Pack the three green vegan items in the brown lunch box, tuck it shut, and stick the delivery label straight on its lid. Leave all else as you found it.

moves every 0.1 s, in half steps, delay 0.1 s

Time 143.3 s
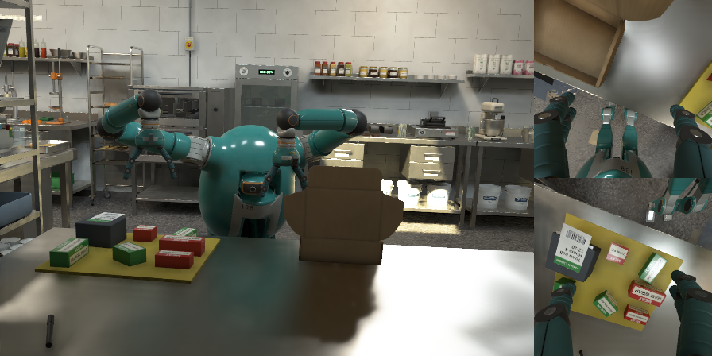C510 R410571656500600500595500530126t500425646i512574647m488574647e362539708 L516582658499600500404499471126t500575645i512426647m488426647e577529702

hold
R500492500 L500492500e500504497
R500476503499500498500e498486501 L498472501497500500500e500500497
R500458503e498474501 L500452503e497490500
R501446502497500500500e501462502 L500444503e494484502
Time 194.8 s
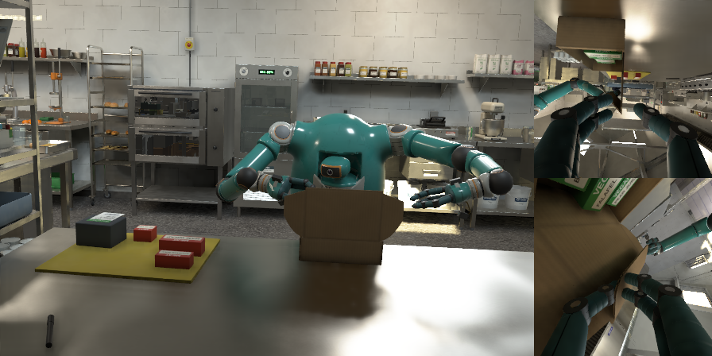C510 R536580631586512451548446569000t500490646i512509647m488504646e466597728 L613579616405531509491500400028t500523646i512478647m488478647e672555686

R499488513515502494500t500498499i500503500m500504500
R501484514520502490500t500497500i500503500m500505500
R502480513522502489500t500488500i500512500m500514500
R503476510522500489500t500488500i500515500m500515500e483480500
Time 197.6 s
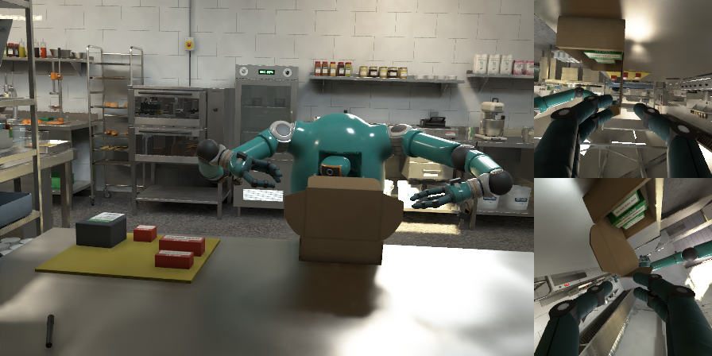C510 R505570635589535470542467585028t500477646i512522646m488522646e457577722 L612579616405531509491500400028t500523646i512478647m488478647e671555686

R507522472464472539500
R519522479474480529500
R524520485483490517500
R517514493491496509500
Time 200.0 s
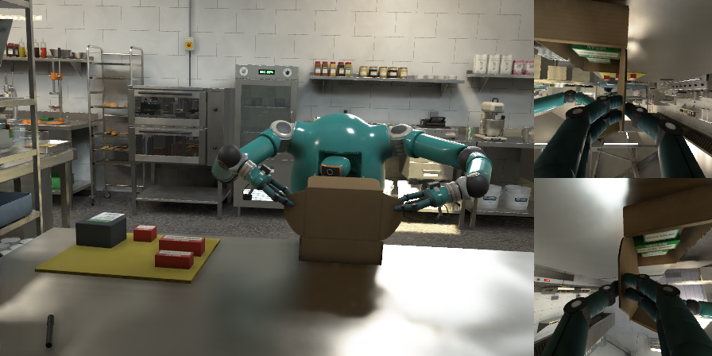C510 R518584626579554470534502594000t500493645i512507646m488509646e466576712 L600583620405531497503500400000t500508645i512493646m488493646e679557691

R507500520502532499500 L495498524498462501500
R509500519502534499500 L492498523500462500500
R511500519500534500500 L489498523500462500500
R514500519499534498500 L485498521500462500500
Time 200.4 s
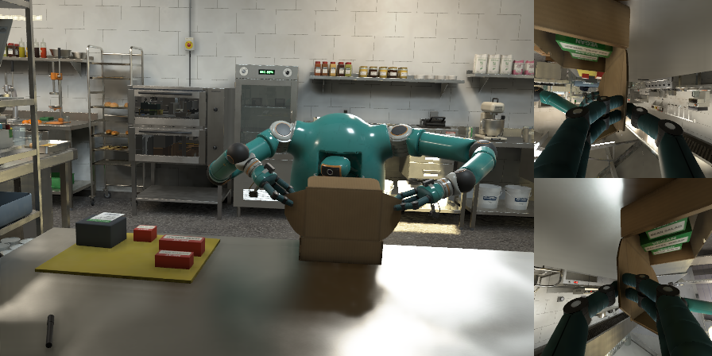C510 R519584630569554452556502583000t500492645i512506646m488509646e458580722 L599583624410531471531500405000t500508645i512494645m488493646e692552701

R517500517500532497500 L481498521500464500500
R519500516502532499500 L478498521498464501500
R521500515502532499500 L477496519500464503500
R522500513502534499500 L476496518500462503500
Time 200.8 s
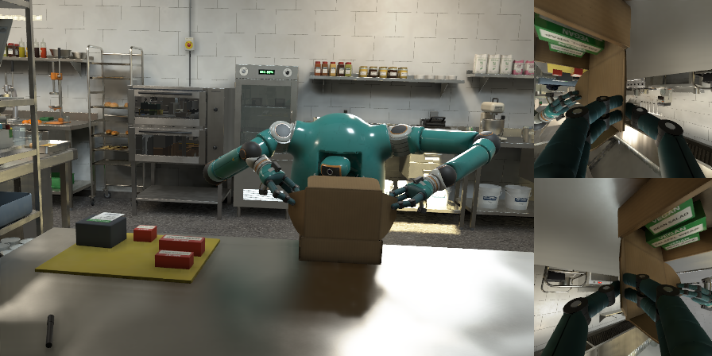C510 R521584633555554437575501567000t500492645i512507646m488507646e454581728 L597584628421531447556499417000t500508645i512493645m488493646e697545707

R523500511502534499500 L475496513500462500500
R524500510500532500500 L474496512500464500500
R525500507500532500500 L475496510500464500500
R524500505500534500500m500492496 L473496510500462500500
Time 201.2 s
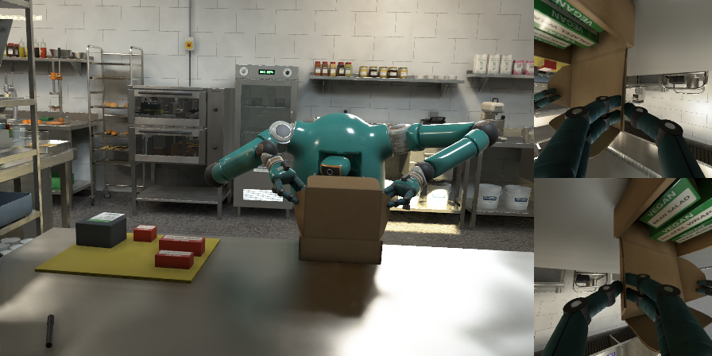C510 R525584635539554425589501546000t500493645i512508646m488507646e456583728 L594584631439531427577501436000t500508645i512493646m488493646e693535703

R525500504500534500500 L473496507499464498500
R524500502500532500500 L472496506499464498500
R526500501500532500500 L471496504498462501500
R524500500500532500500t500515493i500486494 L470496502498464501500
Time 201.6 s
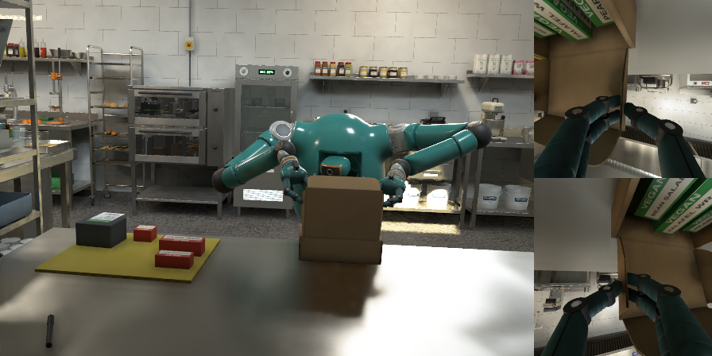C510 R529584636519554418597500523000t500493645i512508647m488507646e463587722 L591584632462531413592500460000t500508645i512493646m488493646e683535694

R523498501501528502500 L472496503499470498500
R518500501501522502500 L477496502499476498500
R514506509494512502500 L484502509494486499500
R508512521487504502500 L490508520492496499500
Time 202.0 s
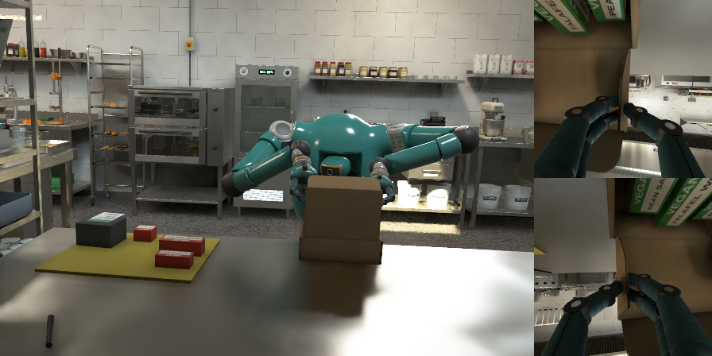C510 R532584636504554416600500504000t500493645i512509647m488506646e472589715 L587584633482531407598500481000t500508645i512492646m488493646e669539685

R505520534481500504500 L495516531489500498500
R506530538476500505500 L494524536488502497500i500512495
R506536538475500506500 L494530536488502497500e477534489
R504540536476500505500i500484492m500493497 L493536535486500498500e473538487
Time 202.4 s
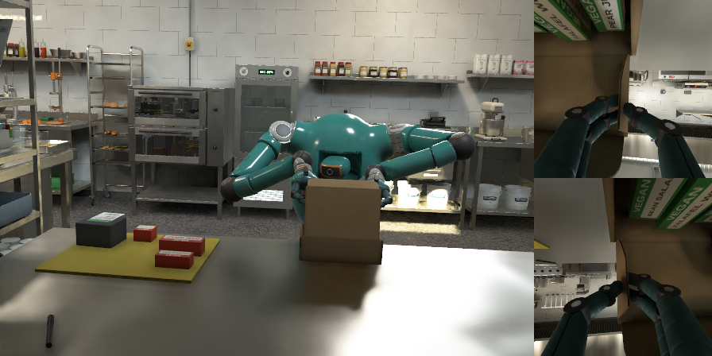C510 R533588642501540408600503502000t500493645i512509647m488506645e471595721 L588588640483524404598496482000t500507645i512491647m488494645e666544683

R505544534476500505500 L494540532486500498500i500514493m500509496
R504548529476500505500 L494542529488500497500
R506552525476502505500 L495546524489498495500
R505554521476502505500 L495548521488498497500
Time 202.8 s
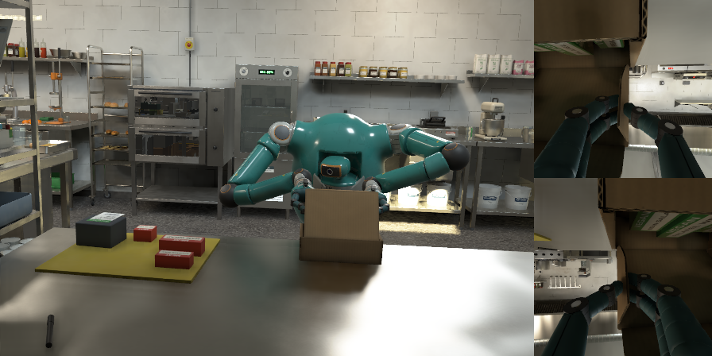C510 R534596649500522402600506501000t500493645i512509647m488506645e469604733 L588595646485514402598493484000t500508645i512491647m488494645e661553681

R505548514479502505500 L493542515490500497500t500486493m500507497
R504540509485500503500 L491534509493500498500e478530497
R504526502492500503500i500483491m500495498 L492520503e482514496
hold
